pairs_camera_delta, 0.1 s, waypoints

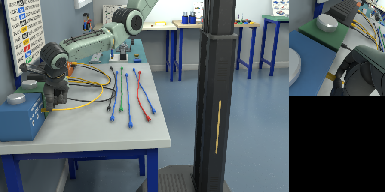R -355 58 1173, -16 96 23, -5 -24 97, 0, tips 22 48 128, 24 68 132, 8 52 86, -14 49 77. Base. Camera 1357, -1 -94 -35

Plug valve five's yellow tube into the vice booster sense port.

position x=-17 y=-4 z=+1 rotation rx=-0.4 ry=-0.5 rz=+0.7 thumb thumb_x=+1 thumb_y=+1 thumb_z=-1 index index_x=+1 index_y=-5 index_z=-3 middle middle_x=+0 middle_y=+0 middle_z=+0 ring ring_x=+0 ring_y=+0 ring_z=+0 | base forward=+0 left=+0 turn_left=+0.0
